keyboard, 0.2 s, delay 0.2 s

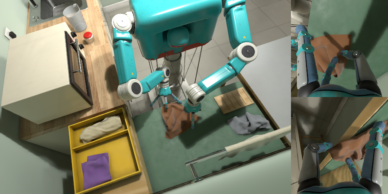R -6 1018 469, 4 75 -67, 4 -67 -74, 52, tips 0 -33 123, 92 0 112, 0 33 123, -96 0 108. L 133 938 383, 0 100 -1, 100 0 -5, 13, tips 0 13 123, 91 0 113, 0 -13 123, -95 0 110. Base. Camera 1773, -12 88 46, 99 14 0

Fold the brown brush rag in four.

R> r1 w1 x8 thumb 0 4 0 middle 0 -4 0 L> x1
